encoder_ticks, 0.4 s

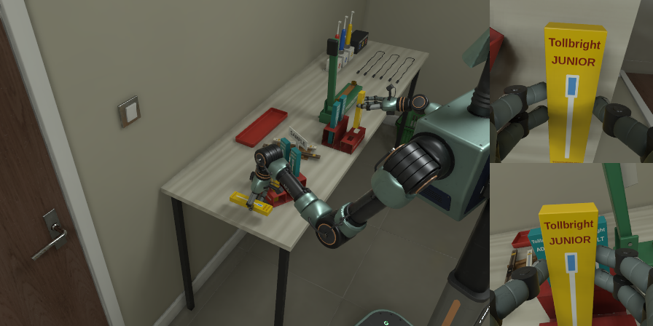R joints 4 38 95 79 -30 57, 646 -351 209, 89 37 -26, 34 -93 -15, 34, tips 0 -26 145, 12 26 146, -12 26 147. L joints 21 9 90 5 -100 -70, 563 308 70, 19 7 -98, -37 93 0, 35, tips 0 25 145, 12 -26 146, -12 -26 146. Torso joints 801. Base. Camera -312 1031 1130, 63 -49 -61, -61 -79 0
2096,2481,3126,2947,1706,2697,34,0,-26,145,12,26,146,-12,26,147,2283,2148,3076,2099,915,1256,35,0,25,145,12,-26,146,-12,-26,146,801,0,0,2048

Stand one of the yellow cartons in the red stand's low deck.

2092,2473,3067,3049,1764,2472,19,0,-15,142,12,17,144,-12,17,144,2282,2148,3077,2099,915,1256,20,0,16,143,12,-18,145,-12,-19,145,801,0,0,2048
